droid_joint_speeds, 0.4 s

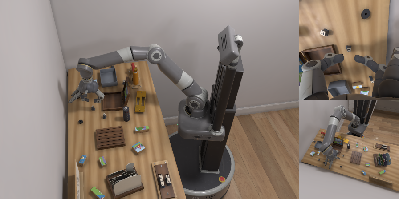R joints 17 41 40 66 -55 98 -8, 707 60 74, 0 0 -100, 100 -4 0, 28, tips 0 -26 158, 30 125 157, 0 25 160, -30 125 157. Torso joints 514. Base. Camera 254 1374 1433, 5 -71 -71, -100 -8 1

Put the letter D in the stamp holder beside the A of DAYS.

[0.00, 0.02, 0.00, 0.03, 0.01, -0.05, 0.03, 0.82, 0.000, 0.000, 0.000, 0.000, 0.000, 0.000, 0.000, 0.000, 0.000, 0.000, 0.000, 0.000, 0.000, 0.000, 0.000, 0.000]
